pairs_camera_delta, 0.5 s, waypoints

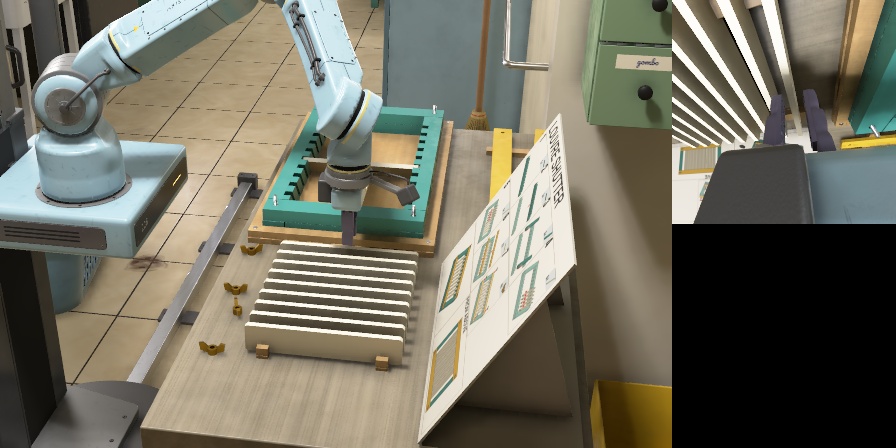R 18 17 1452, 0 88 47, 17 -46 87, 20. Base. Camera 773, 0 -88 -47

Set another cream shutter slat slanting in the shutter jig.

position x=+1 y=+21 z=+14 | base forward=+0 left=+0 turn_left=+0.0
